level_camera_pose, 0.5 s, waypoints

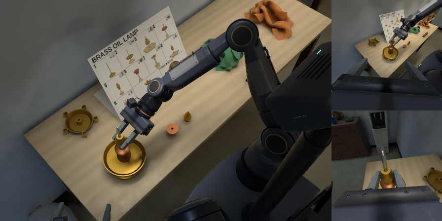R -153 1022 548, -62 55 -56, -67 0 74, 37. L -206 863 266, 3 54 84, 100 0 -3, 110. Base. Camera 1199, 0 84 55, 100 0 0
R462756387438555444433500574037 L449716317503554584600500497110 B500500500

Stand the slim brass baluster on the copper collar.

R462757387438556445433500574068
